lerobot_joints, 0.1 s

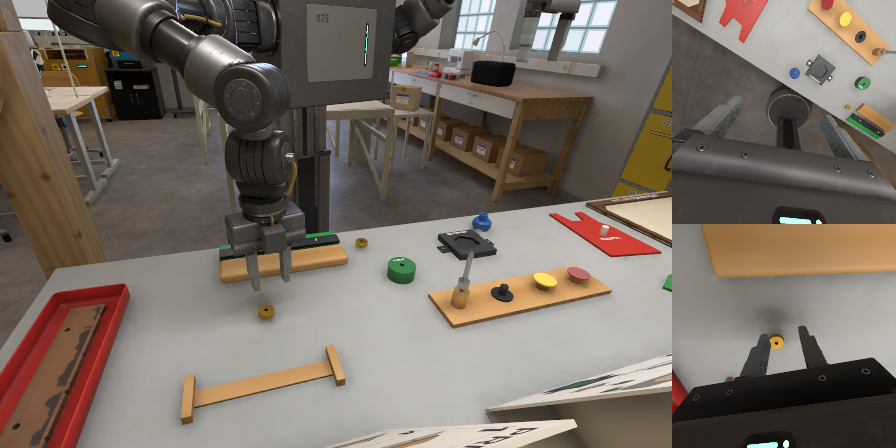R joints 98 50 -123 97 -63 3 -36, 503 -408 56, -1 1 -100, 13 99 1, 40. L joints 131 18 -114 86 -84 39 152, 546 184 386, 0 0 -100, 0 -100 0, 110. Torso joints 799. Camera 930 -590 414, -70 52 -49, 58 81 3
{"right_j1.pos": 98.3, "right_j2.pos": 49.8, "right_j3.pos": -122.7, "right_j4.pos": 97.1, "right_j5.pos": -63.3, "right_j6.pos": 2.7, "right_j7.pos": -36.4, "right_grip.pos": 36, "left_j1.pos": 130.6, "left_j2.pos": 17.5, "left_j3.pos": -114.1, "left_j4.pos": 85.8, "left_j5.pos": -83.7, "left_j6.pos": 38.9, "left_j7.pos": 152.1, "left_grip.pos": 100, "t1.pos": 798.5}

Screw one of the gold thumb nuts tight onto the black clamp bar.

{"right_j1.pos": 99.4, "right_j2.pos": 48.6, "right_j3.pos": -125.1, "right_j4.pos": 91.3, "right_j5.pos": -61.8, "right_j6.pos": 5.4, "right_j7.pos": -66.5, "right_grip.pos": 36, "left_j1.pos": 130.9, "left_j2.pos": 17.3, "left_j3.pos": -114.2, "left_j4.pos": 85.4, "left_j5.pos": -84.0, "left_j6.pos": 39.3, "left_j7.pos": 151.7, "left_grip.pos": 100, "t1.pos": 795.1}
